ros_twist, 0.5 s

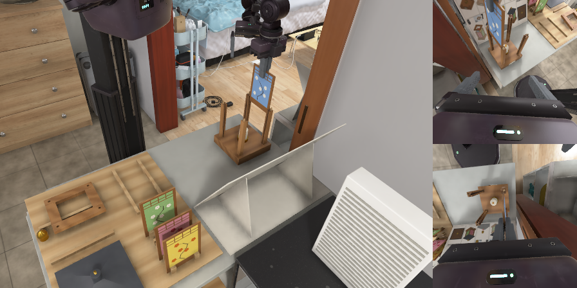R 529 60 295, 0 0 -100, 44 90 0, 3. L 410 201 267, 29 -58 -76, -90 -44 0, 110. Base. Camera 826 -838 814, -34 66 -67, 87 49 4

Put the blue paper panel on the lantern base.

right_twist: {linear: {x: 0.000, y: -0.001, z: -0.138}, angular: {x: 0.00, y: 0.00, z: 0.00}}
right_gripper: {position: 0.000}
left_twist: {linear: {x: 0.000, y: 0.000, z: 0.000}, angular: {x: 0.00, y: 0.00, z: 0.00}}
left_gripper: {position: 0.110}
cmd_vel: {linear: {x: 0.000, y: 0.000}, angular: {z: 0.000}}
